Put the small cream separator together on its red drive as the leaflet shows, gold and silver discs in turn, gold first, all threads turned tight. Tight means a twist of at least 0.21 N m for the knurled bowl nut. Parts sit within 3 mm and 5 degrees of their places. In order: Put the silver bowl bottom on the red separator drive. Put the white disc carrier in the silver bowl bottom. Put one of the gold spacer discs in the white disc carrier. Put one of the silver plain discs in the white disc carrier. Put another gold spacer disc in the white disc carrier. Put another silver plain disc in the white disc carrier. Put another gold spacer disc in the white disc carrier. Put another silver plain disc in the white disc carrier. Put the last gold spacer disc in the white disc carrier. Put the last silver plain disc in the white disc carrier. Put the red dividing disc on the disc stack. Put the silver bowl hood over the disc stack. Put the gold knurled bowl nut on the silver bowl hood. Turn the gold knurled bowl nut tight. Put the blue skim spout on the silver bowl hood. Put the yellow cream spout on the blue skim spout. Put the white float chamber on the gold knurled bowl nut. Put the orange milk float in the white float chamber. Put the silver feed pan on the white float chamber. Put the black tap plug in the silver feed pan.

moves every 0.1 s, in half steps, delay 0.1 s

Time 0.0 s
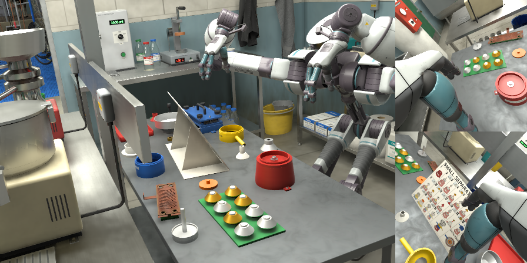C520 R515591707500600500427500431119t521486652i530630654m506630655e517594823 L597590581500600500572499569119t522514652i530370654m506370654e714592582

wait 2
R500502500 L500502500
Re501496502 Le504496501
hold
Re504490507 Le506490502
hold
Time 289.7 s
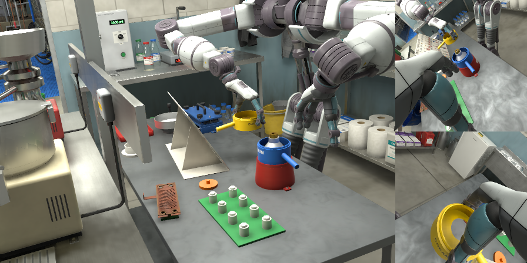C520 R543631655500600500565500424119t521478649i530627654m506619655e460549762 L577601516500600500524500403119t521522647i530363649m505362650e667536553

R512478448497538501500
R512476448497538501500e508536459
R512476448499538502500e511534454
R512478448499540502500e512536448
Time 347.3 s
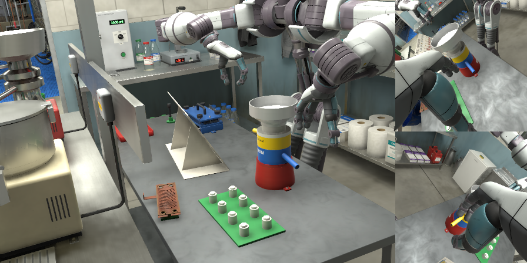C520 R527589652505600496578493438045t521526653i533590654m509591654e460543769 L577601516500600500524500403119t521522647i530363649m505362650e667536553

R448526597502512501500e525508627
R448524597502514501500e534506627
R450524598503514499500e540504624
R448524597502514501500e548500621
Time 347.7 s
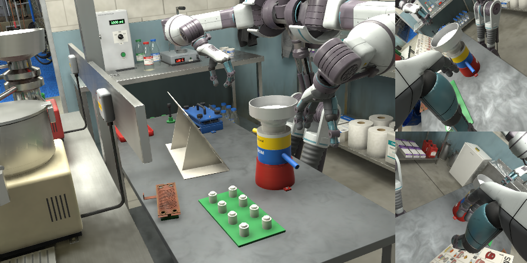C520 R516595673504600496572494430045t521526653i533590654m509591654e465545796 L577601516500600500524500403119t521522647i530363649m505362650e667536553

R449526595502514501500e554500618
R449524595502514501500e560498612
R448524597503512499500e565494608
R448526597504514500500
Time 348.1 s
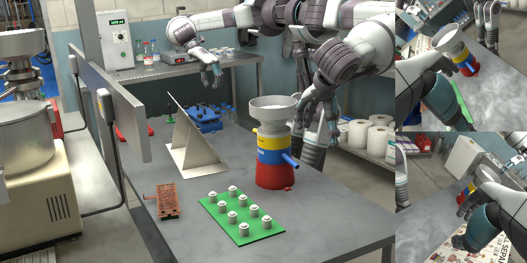C520 R506600694504600496564495424045t521526653i533590654m509591654e477545822 L577601516500600500524500403119t521522647i530363649m505362650e667535553

R448524597504514502500
R448524597502514501500
R448524597502514501500
R448526597502514501500
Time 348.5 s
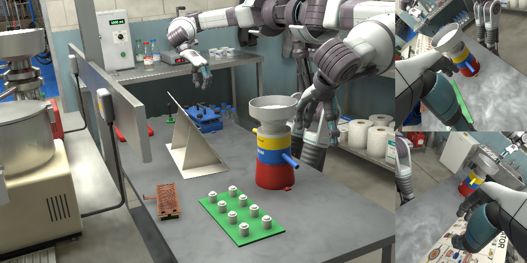C520 R494605714503600496556495417045t521526653i533590654m509591654e493544843 L577601516500600500524500403119t521522647i530363649m505362650e667535553

R450526596502512501500
R448524597504512502500
R448524597504514502500
R446526596502514501500
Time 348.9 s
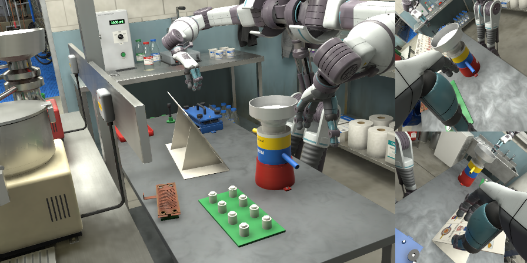C520 R484610735502600497548497412045t521526653i533590654m509591654e508541857 L577601516500600500524500403119t521522647i530363649m505362650e667535553

R449526595502514501500
R449524595502514501500
R448524597502514501500
R448526597502514501500
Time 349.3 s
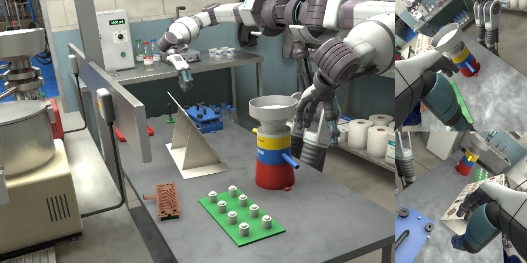C520 R473615755502600497539497408045t521526653i533590654m509591654e521537866 L577601516500600500524500403119t521522647i530363649m505362650e667535553

R448526597504514502500
R448524597504514502500
R448524597502514501500
R448524597502514501500e522498510 Le500498500
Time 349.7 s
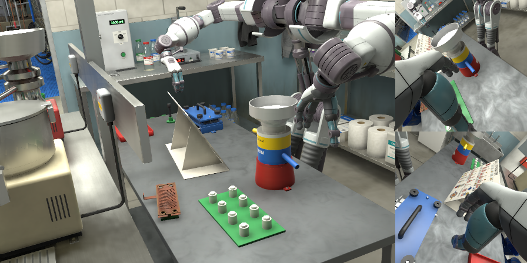C520 R462621776501600498529498404045t521526653i533590654m509591654e529533870 L577601516500600500524500403119t521522647i530363649m505362650e667535553

R449526595502514501500
R450524593502514501500
R454524589503512499500
R462518570504510502500
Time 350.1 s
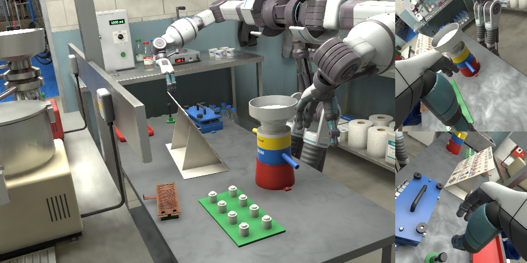C520 R451626796501600498519498402045t521526653i533590654m509591654e532533871 L577601516500600500524500403119t521522647i530363649m505362650e667535553

R473512547504508502500
R487506525502504501500
hold
hold
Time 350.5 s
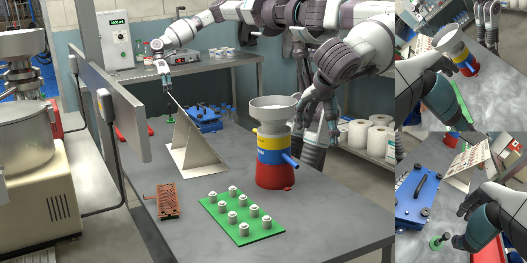C520 R446628805500600499515499401045t521526653i533590654m509591654e532533871 L577601516500600500524500403119t521522647i530363649m505362650e667535553

hold
R500524500
R500550500
R500568500
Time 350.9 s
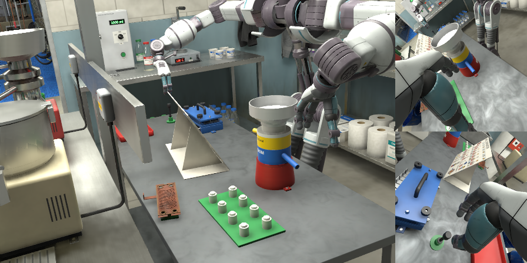C520 R446631805500600499515499401045t521526653i533590654m509591654e532533871 L577601516500600500524500403119t521522647i530363649m505362650e667535553

R500572500
R500566500
R503554499
R500540500
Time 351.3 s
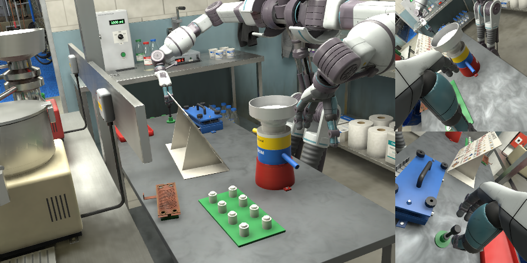C520 R446645805500600499515499401045t521526653i533590654m509591654e527536869 L577601516500600500524500403119t521522647i530363649m505362650e667535553

R502530501
R500516500
hold
hold
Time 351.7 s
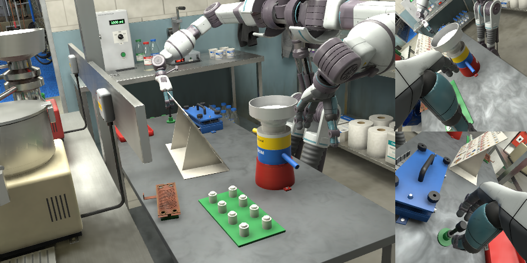C520 R446651805500600499515499401045t521526653i533590654m509591654e525538868 L577601516500600500524500403119t521522647i530363649m505362650e667535553

hold
R500500500499500502500t500502500i500497500m500498500
Rt500504500i500496500m500496500
R500500500i500496500
Rt500503500i500496500m500496500
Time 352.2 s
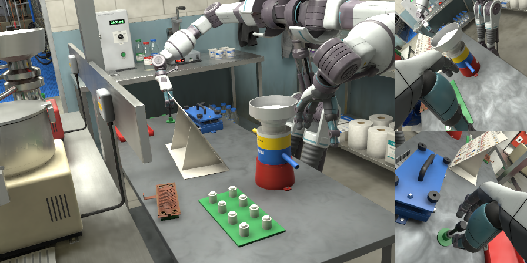C520 R446651805499600499515499401039t522529653i533587654m509588654e525538868 L577601516500600500524500403119t521522647i530363649m505362650e667535553

Rt500503500i500496500m500496500
Ri500496500
Rt500503500i500496500m500496500
Rt500503500i500496500m500496500
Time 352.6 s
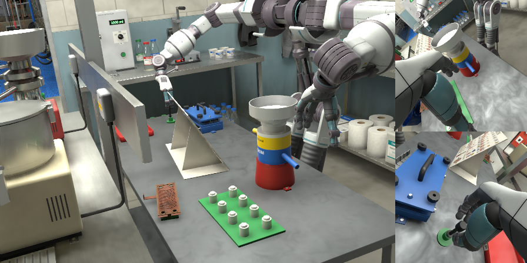C520 R446651805499600499515499401032t522532653i533583654m509584654e525538868 L577601516500600500524500403119t521522647i530363649m505362650e667535553

Ri500496500
Rt500503500i500496500m500496500
Rt500503500i500496500m500496500
Rt500503500i500496500
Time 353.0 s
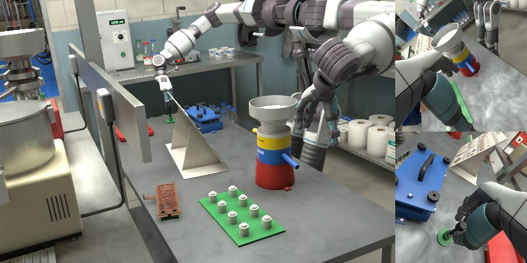C520 R446651805499600499515499401024t522535653i533578654m509579654e525538868 L577601516500600500524500403119t521522647i530363649m505362650e667535553

Rt499503500i500496500m500496500
Rt499503500i500496500m500496500
Rt500504500i500495500
Rt500499500i501500500m500496500
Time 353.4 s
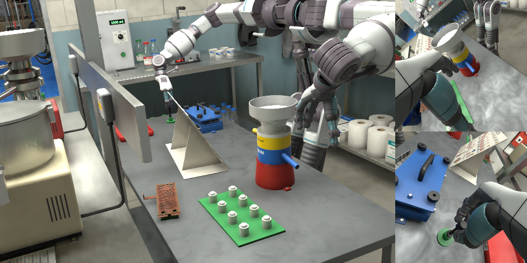C520 R446651805499600499515499401016t521538653i533573655m509574654e525538868 L577601516500600500524500403119t521522647i530363649m505362650e667535553

Ri500501500m500496500
Rt500503499i500498499m500501500
R500496500t501510498i499494499m500499499
R500476500
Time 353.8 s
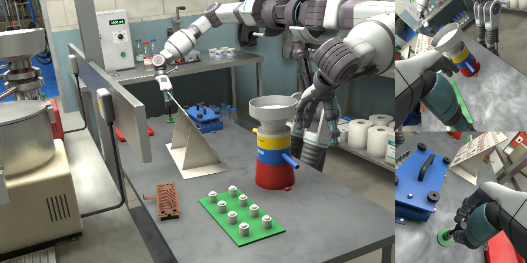C520 R446651805499600499515499401015t521537653i534572655m509573654e525538868 L577601516500600500524500403119t521522647i530363649m505362650e667535553

R500450500t501509498m500497498
R500424500t501510498i499494498m500496498
R502408501t501511497i499493497m500495498
R502400496t501512497
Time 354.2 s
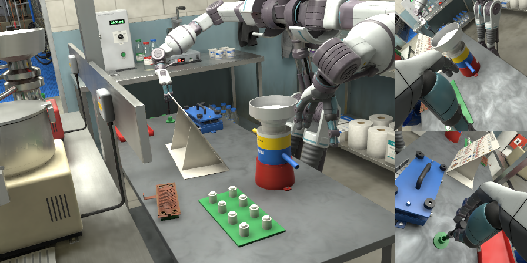C520 R446639805499600499515499401013t521539653i534572655m509573654e528535869 L577601516500600500524500403119t521522647i530363649m505362650e667535553

R505402491t502513496i498492497m499495498e533486515
R514410474t502515496m499494498e532490513
R526418452e527490510
R537440431501500498500i498491497e517492507
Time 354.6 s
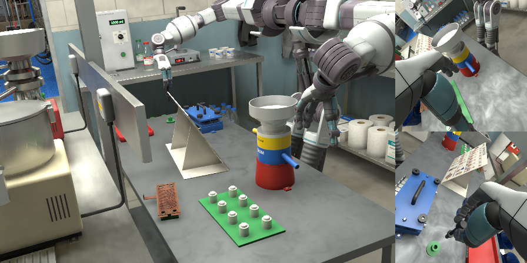C520 R448619801499600499515499401012t521540653i534572655m509572654e535531872 L577601516500600500524500403119t521522647i530363649m505362650e667535553

R544456415e507500504
R548466408 Le499498502
R550478407
R551482405
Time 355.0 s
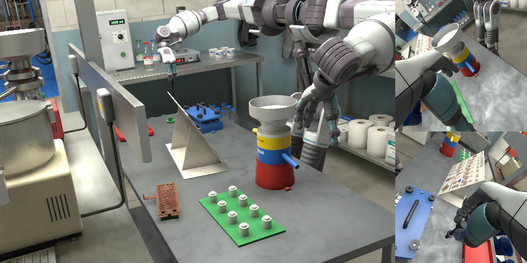C520 R458610784499600500515500401012t521540653i533572655m509572654e538531873 L577601516500600500524500403119t521522647i530363649m505362650e667535553

R548472403
R551476405
R550476407
R550476407
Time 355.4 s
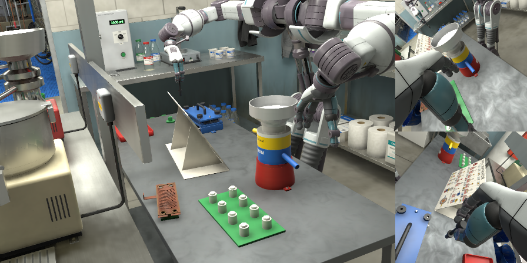C520 R468605764499600500515500401012t521540653i533572655m509572654e534532872 L577601516500600500524500403119t521522647i530363649m505362650e667535553

R550476407
R550476407
R550476407
R550476407
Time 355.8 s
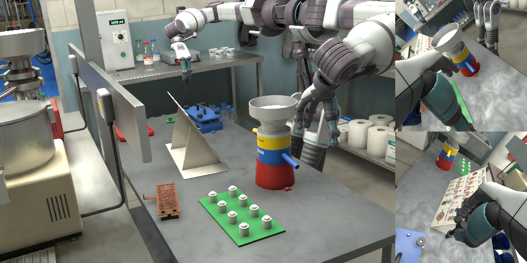C520 R479600744499600500515500401012t521540653i533572655m509572654e526534868 L577601516500600500524500403119t521522647i530363649m505362650e667535553

R550476407
R551476405
R551476405e423512445
R550476407
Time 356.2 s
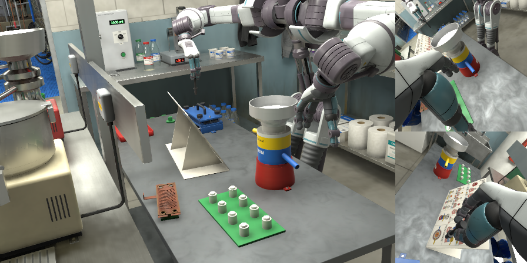C520 R490595724500600500515500401012t521540653i533572655m509572654e512538860 L577601516500600500524500403119t521522647i530363649m505362650e667535553

R549476406
R550476407
R551476405
R550476404e415502400
